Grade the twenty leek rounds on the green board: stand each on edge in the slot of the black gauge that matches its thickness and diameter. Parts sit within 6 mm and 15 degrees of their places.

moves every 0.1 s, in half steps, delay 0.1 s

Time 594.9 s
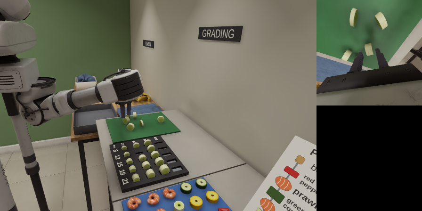C521 R458611489500600500447500415037e475542401

R500532500
R500524500
R500516500500500500481
R500508500
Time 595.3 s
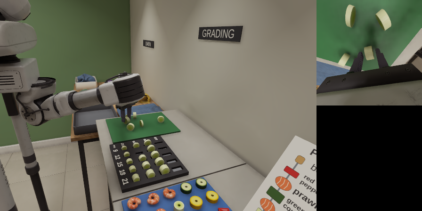C521 R458617489500600500446500416037e476544402

R500506500
hold
hold
hold
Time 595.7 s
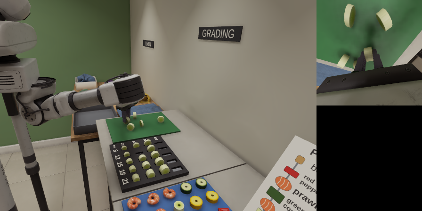C521 R458618489500600500446500416020e476545402

R500486500
R502470497500498500497
R510458485500496500500
R521454466500490500500
R539458442500484500500
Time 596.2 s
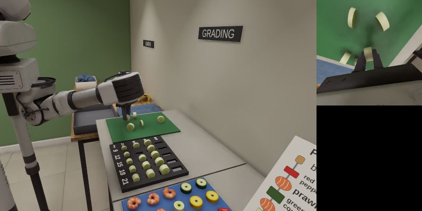C521 R459613488500600500448500415020e475543400

R554466421500478500500e478506411
R561476411500474500500e473516403
R563482407500472500500e469518407
R563486407498472499500e465518412
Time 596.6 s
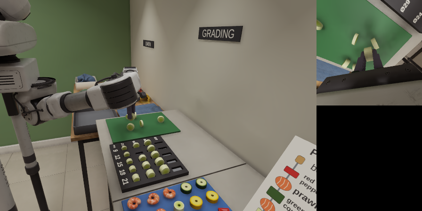C521 R469605473500600500461500408020e471543383

R563490407498474499500
R563492407500474500500
R563494407500472500500
R564496406500472500500
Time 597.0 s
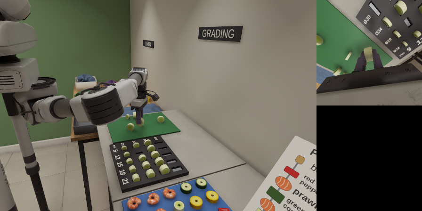C521 R481603454500600500479500402020e463547366

R564500406498472499500
R563502407498472499500
R563502407498472499500
R563504407500474500500
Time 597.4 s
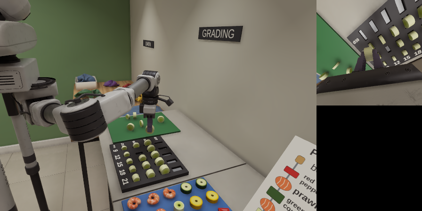C521 R495603434500600500499500400020e455551354

R563508407500474500500
R563510407500472500500
R563514407498472499500
R562520409498474499500
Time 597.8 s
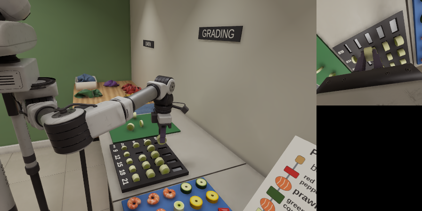C521 R507604414500600500518501402020e449555347

R558524416500476500500
R545530436500480500500e497528493
R531532458498486499500
R514526481
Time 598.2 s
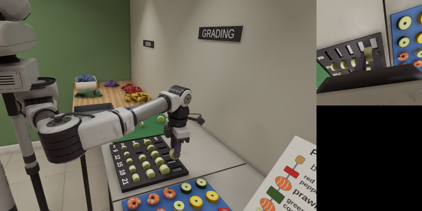C521 R519609397499600500535501406020e447560345

R506514494
R500506500
hold
hold
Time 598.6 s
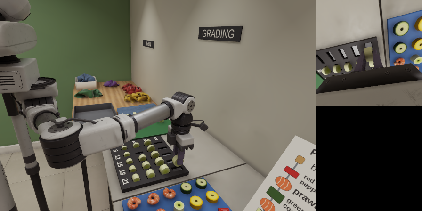C521 R521613394500600500537500407020e447562344

hold
R500506500
R500516500
R500524500
R500526500
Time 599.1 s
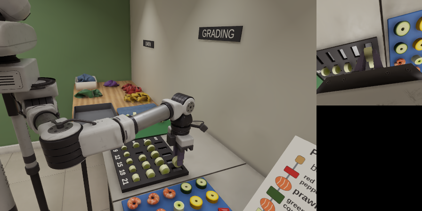C521 R521614395500600499537500407020e447563344

R502522501
R502516501
R500508500
hold
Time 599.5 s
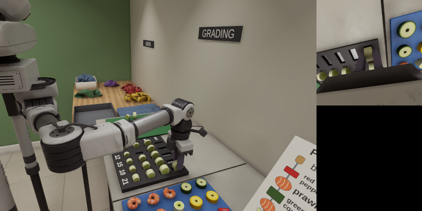C521 R521619395500600500537500407020e447565344

hold
hold
R500500500502500501511
hold
hold
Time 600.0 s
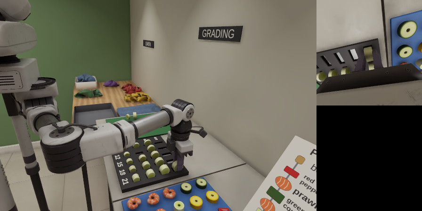C521 R521619395499600500537500407020e447565344

hold
hold
hold
R500492500
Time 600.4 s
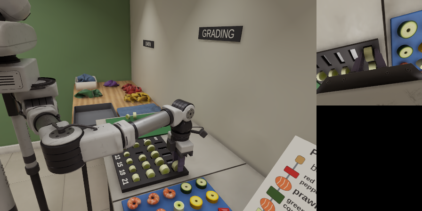C521 R521619395499600500537501407031e447565344

R500478500
R500460500
R499442502
R493438512500502500500
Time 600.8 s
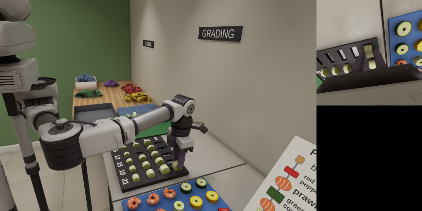C521 R521614395499600500537501407031e447563344

R476448530500506500500
R460462553500510500500
R445472572500514500500
R437482586500518500500
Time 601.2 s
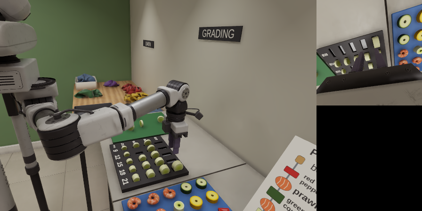C521 R515603402500600500532500405031e447557345

R435490589500520500500
R435494589500518500500e519490519
R435496589500518500500e525490525
R434500591500518500500e529488530
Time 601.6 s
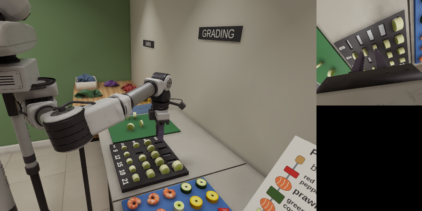C521 R502601421500600500520500402031e449554348

R434502591500520500500
R432504590502520501500
R432506590501518503500
R435508589501518503500
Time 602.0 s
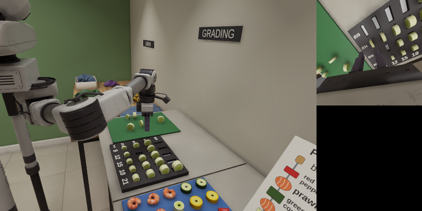C521 R488602440500600500506500400031e455550355

R435512589500520500500
R436516587500520500500
R437518586500518500500e541490573
R445522576502516501500
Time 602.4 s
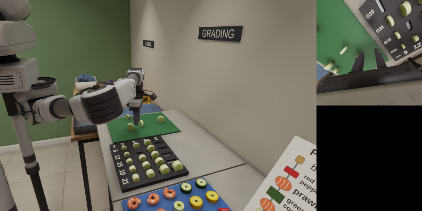C521 R475604458500600499492499400031e464546367

R457524558502512501500
R473520535500508500500
R487514518
R497510505
